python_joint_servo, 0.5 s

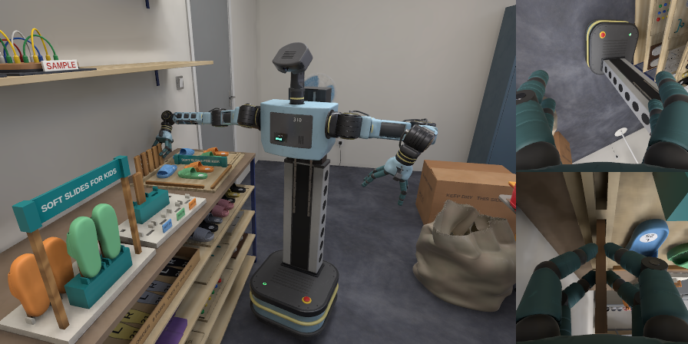R joints 112 122 -100 54 -67 87 5, 181 -735 81, 59 18 -79, -29 96 0, 3, tips 19 -11 130, 19 9 131, -19 8 131, -19 -11 131. L joints 102 118 -93 123 -67 105 -78, 242 412 138, -13 -37 -92, 6 -93 36, 112, tips 19 66 131, 19 -66 131, -19 -66 131, -19 66 131. Torso joints 653. Base. Camera 1295 509 594, -81 -46 -37, -49 87 -2
right.servo_j([1.963, 2.128, -1.749, 0.935, -1.169, 1.516, 0.081])
right.gripper.move(0.003)
right.move_thumb(0.019, -0.011, 0.130)
right.move_index(0.019, 0.009, 0.131)
right.move_middle(-0.019, 0.008, 0.131)
right.move_ring(-0.019, -0.011, 0.131)
left.servo_j([1.783, 2.055, -1.617, 2.142, -1.177, 1.832, -1.356])
left.gripper.move(0.112)
left.move_thumb(0.019, 0.066, 0.131)
left.move_index(0.019, -0.066, 0.131)
left.move_middle(-0.019, -0.066, 0.131)
left.move_ring(-0.019, 0.066, 0.131)
torso.move(0.653)
base.move(0.000, 0.000, 0.000)

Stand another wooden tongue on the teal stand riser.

right.servo_j([1.839, 2.137, -1.495, 1.024, -1.197, 1.634, 0.212])
right.gripper.move(0.000)
right.move_thumb(0.019, 0.015, 0.114)
right.move_index(0.019, -0.030, 0.100)
right.move_middle(-0.019, -0.030, 0.100)
right.move_ring(-0.019, 0.028, 0.100)
left.servo_j([1.783, 2.055, -1.618, 2.141, -1.177, 1.831, -1.357])
